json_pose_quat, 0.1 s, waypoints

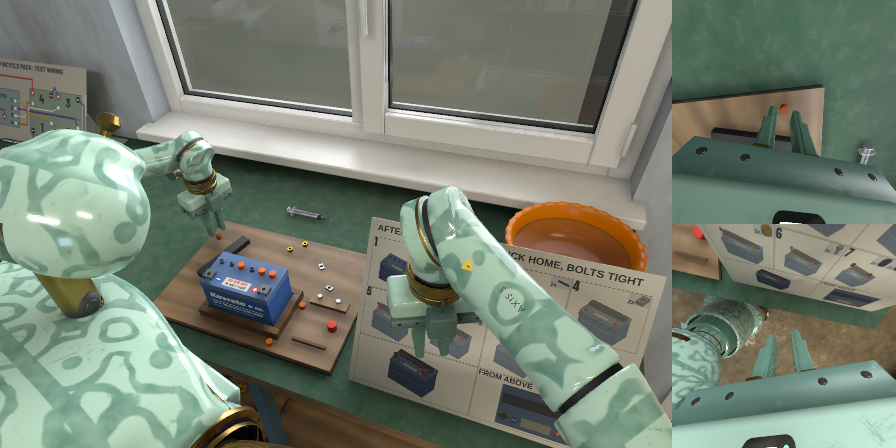R 401 -263 228, 0 -1 -100, 63 -77 1, 21. L 522 361 52, 0 0 -100, 100 -10 0, 19. Base. Camera 56 -415 772, 57 49 -66, 60 -80 -8
{"right": {"position": [0.401, -0.263, 0.228], "rotation": [0.003, 0.942, 0.337, 0.000], "gripper": 0.021}, "left": {"position": [0.522, 0.361, 0.052], "rotation": [0.000, -0.740, -0.672, 0.000], "gripper": 0.019}, "base": [0.000, 0.000, 0.000]}

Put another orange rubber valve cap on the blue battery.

{"right": {"position": [0.402, -0.263, 0.228], "rotation": [0.001, 0.942, 0.337, 0.005]}, "left": {"position": [0.522, 0.360, 0.038]}, "base": [0.000, 0.000, -0.001]}
